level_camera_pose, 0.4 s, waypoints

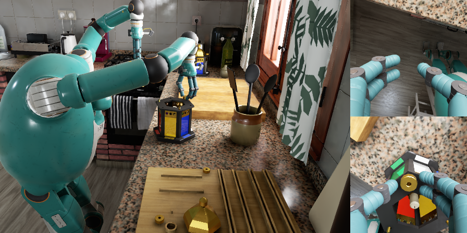R 60 407 1190, -1 100 1, 63 1 -78, 30, tips 0 -24 146, 12 23 146, -12 23 147. L -181 300 1442, 0 100 0, 13 0 -99, 24, tips 0 21 146, 12 -20 146, -12 -20 147. Base. Camera 580, 1 40 92, 100 -3 0
R515602547499600501563501422030t500500500i500500500m500500500 L455575610500600500513500401024t500500500i500500500m500500500 B500500500

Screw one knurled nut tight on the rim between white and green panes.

R515602547499600500600501495030t500499500i500499500 Lm500501500
